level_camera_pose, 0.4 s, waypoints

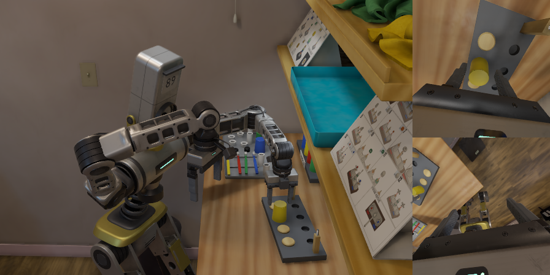R -5 701 1085, 0 100 0, -52 0 -85, 110. L 261 1000 1445, 0 100 0, 99 0 14, 63. Base. Camera 1932, 0 46 89, 100 1 0
R499675521500600500448500415110 L565750611500600500599500514063 B500500500

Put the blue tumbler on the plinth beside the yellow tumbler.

L564744647500600500599500514063
